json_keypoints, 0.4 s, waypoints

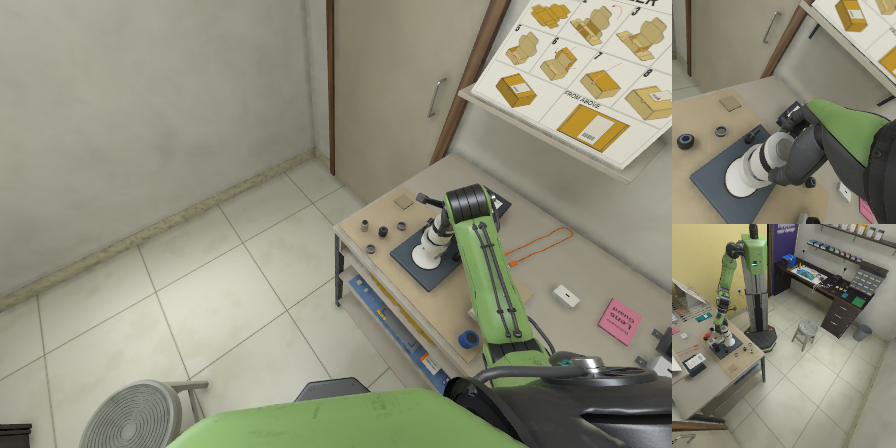R 504 -343 216, 0 -1 -100, 76 -65 1, 52, tips 15 12 124, 25 79 125, 6 79 126, -10 43 55. Base. Camera 123 -9 801, 57 -6 -82, -11 -99 0
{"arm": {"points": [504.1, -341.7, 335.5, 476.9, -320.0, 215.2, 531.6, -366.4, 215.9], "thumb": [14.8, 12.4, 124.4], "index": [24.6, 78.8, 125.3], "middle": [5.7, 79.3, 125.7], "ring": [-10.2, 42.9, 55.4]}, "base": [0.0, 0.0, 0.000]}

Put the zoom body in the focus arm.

{"arm": {"points": [505.0, -339.6, 334.5, 483.0, -322.5, 214.3, 527.4, -359.6, 214.8], "thumb": [18.0, 49.4, 115.3], "index": [21.8, 60.5, 121.4], "middle": [6.1, 59.8, 119.4], "ring": [-10.1, 42.5, 56.1]}, "base": [0.0, 0.0, 0.001]}
